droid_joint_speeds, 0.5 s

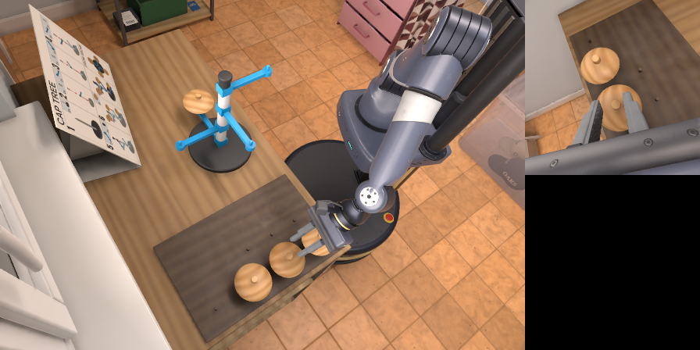R joints -56 41 92 119 -31 93, 442 397 140, 62 13 -77, 22 -98 1, 30. Torso joints 457. Base. Camera 707 644 1005, -21 -45 -87, -97 20 13

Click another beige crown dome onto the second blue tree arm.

[0.03, 0.25, -0.08, -0.30, 0.09, 0.31, 0.72, 0.000, 0.000, 0.000, 0.000]
